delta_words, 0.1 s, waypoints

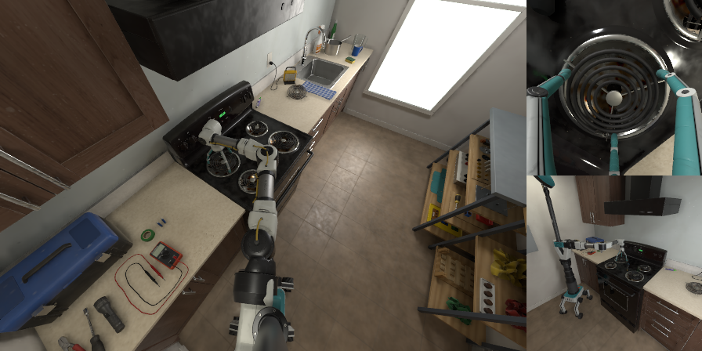R -269 941 732, 1 100 0, -43 0 -90, 175, tips 0 -96 198, 82 48 199, -84 49 198. Base. Head -85 56. Camera 959, 0 83 55, 100 0 0

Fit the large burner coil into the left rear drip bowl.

R right 1 up 2 cw 1 tipleft 1t500498500i502501500m498501499 B500500500 E501500
